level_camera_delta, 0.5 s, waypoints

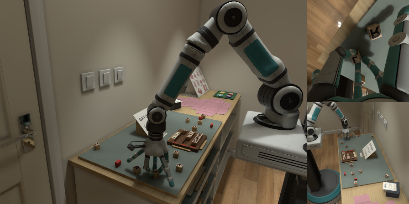R 19 521 730, 0 100 0, 64 0 77, 24, tips 0 -20 147, 113 -37 129, 12 16 147, -12 17 148, -112 -37 129. Base. Camera 566, 1 30 96, 100 -3 0

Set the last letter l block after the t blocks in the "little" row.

R501489501500499500483t500504498i497501503m498498498r502496498l504502504
